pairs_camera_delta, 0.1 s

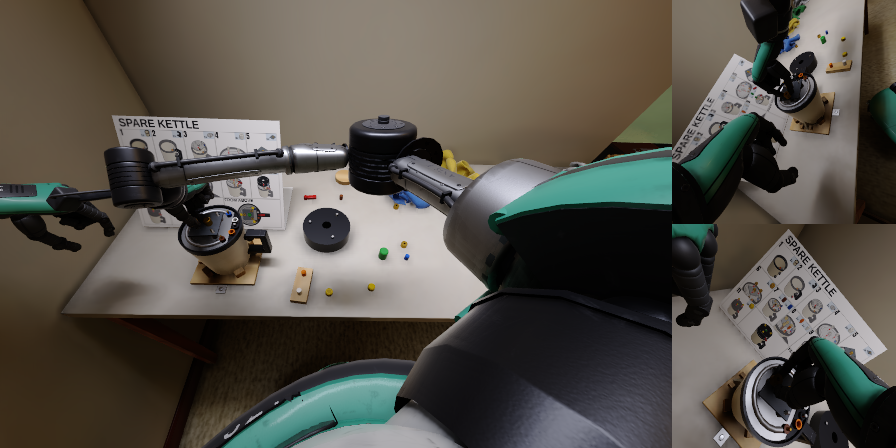R -306 -12 510, -2 62 79, -30 -75 58, 4, tips 13 32 124, 16 57 126, 7 45 70, -10 41 62, -22 40 56. L -458 26 438, -4 63 78, -75 49 -43, 22, tips 15 -21 124, 15 -73 125, 6 -43 74, -10 -40 66, -21 -39 60. Base. Head -32 48. Camera 567, 3 -63 -77

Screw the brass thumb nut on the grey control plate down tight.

R: position x=-1 y=+0 z=+0 grip=+8 thumb thumb_x=+3 thumb_y=-6 thumb_z=+0 index index_x=-1 index_y=+6 index_z=+0 middle middle_x=+0 middle_y=+0 middle_z=+0 ring ring_x=+0 ring_y=+0 ring_z=-1 little little_x=+0 little_y=+0 little_z=+0 | L: position x=+0 y=+0 z=+0 grip=+1 thumb thumb_x=+0 thumb_y=+0 thumb_z=+0 index index_x=+0 index_y=+1 index_z=+0 middle middle_x=+0 middle_y=+0 middle_z=+0 ring ring_x=+0 ring_y=+0 ring_z=-1 little little_x=+0 little_y=-1 little_z=-1 | base forward=+0 left=+0 turn_left=+0.0
